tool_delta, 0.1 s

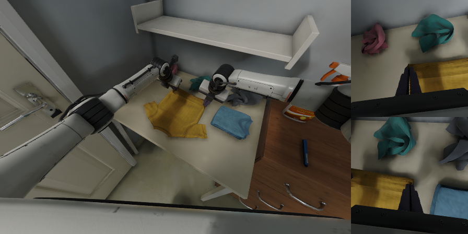R 175 482 482, -1 93 37, 86 19 -47, 2. L -3 456 591, 24 82 53, 87 6 -49, 4. Base. Head 3 52. Camera 1309, 0 78 62, 100 0 0

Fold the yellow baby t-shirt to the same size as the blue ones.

R499502500509500500501 L502514496506501500496 B500500500 E500500
